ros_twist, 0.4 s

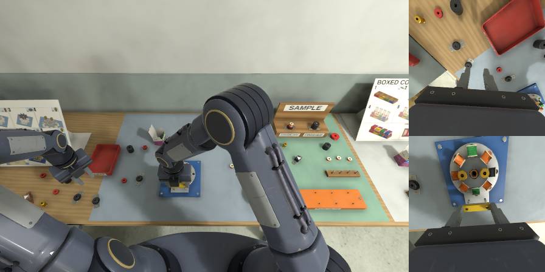R 366 103 877, 0 0 -100, 0 -100 0, 63. L 370 442 921, 0 0 -100, 74 -67 0, 30. Base. Head 0 52. Camera 48 2 1591, 61 0 -79, 0 -100 0

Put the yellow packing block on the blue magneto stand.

right_twist: {linear: {x: 0.000, y: 0.000, z: 0.000}, angular: {x: 0.00, y: 0.00, z: 0.00}}
right_gripper: {position: 0.054}
left_twist: {linear: {x: -0.087, y: 0.265, z: 0.000}, angular: {x: 0.00, y: 0.00, z: 0.05}}
left_gripper: {position: 0.030}
cmd_vel: {linear: {x: 0.000, y: 0.000}, angular: {z: 0.000}}
head: {pan: 0.00, tilt: 0.00}
